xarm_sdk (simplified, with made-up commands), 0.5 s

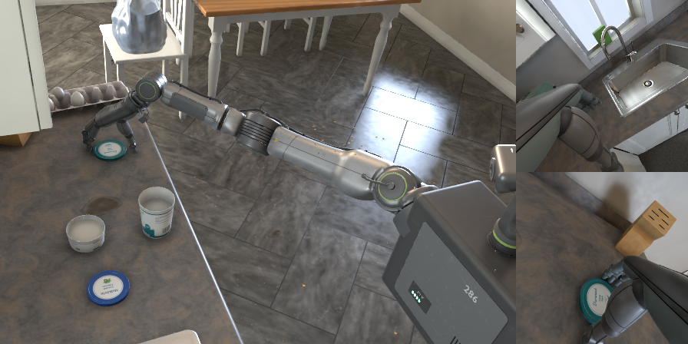R 646 -876 16, 2 -1 -100, 94 -34 2, 114, tips 18 -10 147, 25 121 149, 5 122 149, -15 122 145, -33 121 123. L 442 405 329, 0 0 -100, -100 0 0, 114, tips 18 13 147, 25 -124 148, 5 -124 149, -15 -125 145, -33 -123 122. Camera 869 430 1073, -37 -66 -65, -91 39 12
right.set_servo_cartesian([645.6, -876.0, 15.8, 178.9, 0.1, 70.1])
right.set_gripper_position(847)
right.move_thumb(17.7, -10.1, 147.4)
right.move_index(25.1, 121.3, 149.0)
right.move_middle(4.6, 121.7, 148.9)
right.move_ring(-14.9, 122.2, 144.7)
right.move_little(-33.4, 120.9, 123.4)
left.set_servo_cartesian([441.5, 404.7, 328.7, 179.9, 0.1, -90.0])
left.set_gripper_position(850)
left.move_thumb(17.9, 12.6, 147.0)
left.move_index(25.1, -124.1, 148.4)
left.move_middle(4.8, -124.5, 149.1)
left.move_ring(-14.9, -125.1, 144.7)
left.move_little(-33.4, -122.9, 122.4)

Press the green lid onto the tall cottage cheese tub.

right.set_servo_cartesian([645.2, -875.6, 15.0, 179.0, 0.0, 70.1])
right.set_gripper_position(646)
right.move_thumb(17.7, 5.8, 147.8)
right.move_index(25.0, 106.8, 149.2)
right.move_middle(4.6, 107.2, 148.7)
right.move_ring(-14.8, 108.2, 144.7)
right.move_little(-33.5, 114.5, 126.7)
left.set_servo_cartesian([441.6, 404.6, 328.8, 179.9, 0.0, -90.0])
